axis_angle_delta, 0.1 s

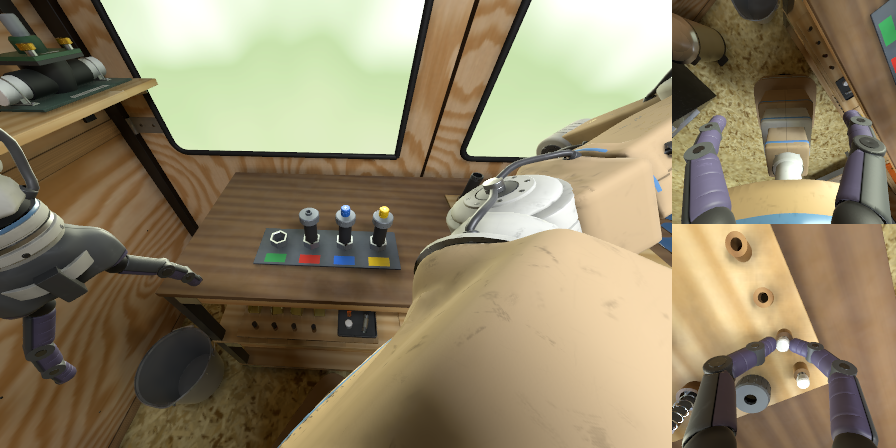R -79 -685 46, -15 -2 -99, -13 99 -1, 12, tips 0 -16 144, 0 13 144. L 347 -2 253, 0 0 -100, 0 -100 0, 126, tips 0 75 146, 0 -74 147. Base. Head -52 45. Camera 75 -68 540, 43 -55 -71, -79 -62 0

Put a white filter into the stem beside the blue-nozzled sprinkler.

right position: 0.0 0.0 0.0; gripper: 2.4; thumb: 0.0 -0.5 0.2; index: 0.0 0.8 0.3
left position: 0.0 0.0 0.0; rotation: 0.51 -0.86 -0.04 0.1
base: 0.0 0.0 0.0
